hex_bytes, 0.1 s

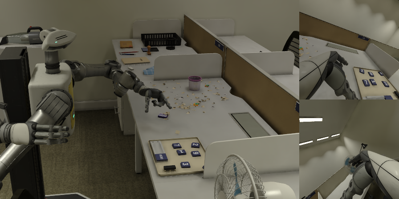R -281 565 1111, 90 18 41, 44 -31 -84, 104, tips 9 -10 133, 25 112 135, 7 113 135, -11 113 131. L 51 786 1788, 25 58 -78, -95 0 -30, 73, tips 9 10 133, 17 -111 135, 7 -47 81, -11 -44 71. Base. Camera 920, 0 38 92, 100 -1 0

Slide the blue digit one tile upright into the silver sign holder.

7F98047F98008008000008008008008008008008008008008008008008068068038008008004BF8008008008008008008008008008008008008016CA7E5
